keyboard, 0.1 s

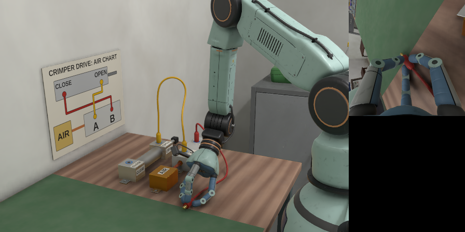R 29 542 943, -38 64 -67, 31 77 56, 14, tips 0 -15 145, 15 5 144, -14 5 144. Base. Camera 557, -1 31 95, 100 2 0

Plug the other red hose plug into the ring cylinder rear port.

> x14
